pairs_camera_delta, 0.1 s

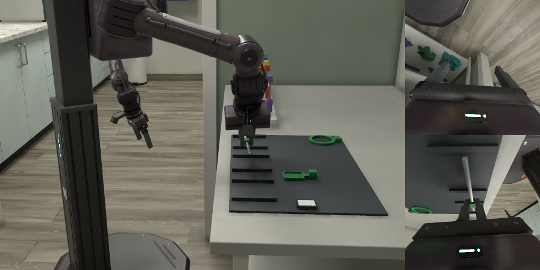R 117 14 1252, 6 63 77, -100 6 2, 13. L -243 24 1963, 27 85 45, -48 -28 83, 110. Base. Camera 1305, -1 -94 -33

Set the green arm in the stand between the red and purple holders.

R: position x=+26 y=-22 z=+27 rotation rx=-5.2 ry=-2.9 rz=-6.0 grip=-13 | L: position x=+0 y=+0 z=+0 | base forward=+0 left=+0 turn_left=+0.0
